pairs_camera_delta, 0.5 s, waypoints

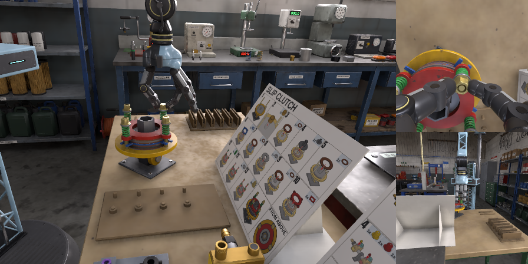R -109 -93 875, -4 91 42, 100 4 0, 13, tips 0 -20 175, 30 95 176, 0 17 177, -30 100 175. Base. Camera 1308, 4 -91 -41

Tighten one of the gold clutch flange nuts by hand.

position x=-1 y=-1 z=+0 rotation rx=+0.2 ry=-1.0 rz=-0.5 grip=-13 thumb thumb_x=+0 thumb_y=+20 thumb_z=-9 index index_x=+0 index_y=-1 index_z=+0 middle middle_x=+0 middle_y=-31 middle_z=-15 ring ring_x=+0 ring_y=+0 ring_z=+0 | base forward=+0 left=+0 turn_left=-0.1
